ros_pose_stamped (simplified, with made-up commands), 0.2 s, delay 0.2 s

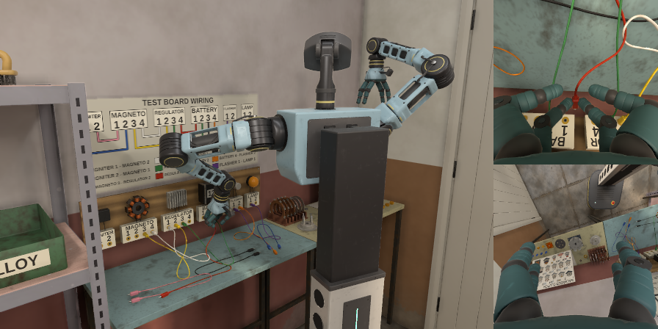R 266 -393 624, 0 0 -100, 0 100 0, 112, tips 19 -66 131, 19 66 131, -19 66 131, -19 -66 131. L 401 288 121, 33 12 -94, -35 93 0, 29, tips 19 23 109, 19 -23 109, -19 -11 133, -19 11 133. Base. Camera -946 686 692, 90 -37 -22, -38 -93 -1
right_pose: {position: {x: 0.2663, y: -0.3931, z: 0.6243}, orientation: {x: 0.000, y: -1.000, z: -0.001, w: 0.001}}
right_gripper: {position: 0.1117}
right_thumb: {thumb_x: 0.0186, thumb_y: -0.0658, thumb_z: 0.1312}
right_index: {index_x: 0.0186, index_y: 0.0657, index_z: 0.1312}
right_middle: {middle_x: -0.0186, middle_y: 0.0657, middle_z: 0.1312}
right_ring: {ring_x: -0.0186, ring_y: -0.0657, ring_z: 0.1312}
left_pose: {position: {x: 0.4010, y: 0.2883, z: 0.1211}, orientation: {x: -0.178, y: 0.968, z: 0.030, w: 0.176}}
left_gripper: {position: 0.0293}
left_thumb: {thumb_x: 0.0186, thumb_y: 0.0227, thumb_z: 0.1091}
left_index: {index_x: 0.0186, index_y: -0.0229, index_z: 0.1091}
left_middle: {middle_x: -0.0186, middle_y: -0.0114, middle_z: 0.1327}
left_ring: {ring_x: -0.0186, ring_y: 0.0110, ring_z: 0.1329}
base: {forward: 0.0000, left: 0.0000, turn_left: 0.000}

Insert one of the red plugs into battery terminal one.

right_pose: {position: {x: 0.2661, y: -0.3931, z: 0.6243}, orientation: {x: 0.000, y: -1.000, z: -0.001, w: 0.001}}
left_pose: {position: {x: 0.4404, y: 0.2826, z: 0.1213}, orientation: {x: -0.157, y: 0.971, z: 0.026, w: 0.176}}
left_gripper: {position: 0.0299}
left_thumb: {thumb_x: 0.0186, thumb_y: 0.0232, thumb_z: 0.1091}
left_index: {index_x: 0.0186, index_y: -0.0237, index_z: 0.1089}
left_middle: {middle_x: -0.0186, middle_y: 0.0061, middle_z: 0.1256}
left_ring: {ring_x: -0.0186, ring_y: -0.0069, ring_z: 0.1250}
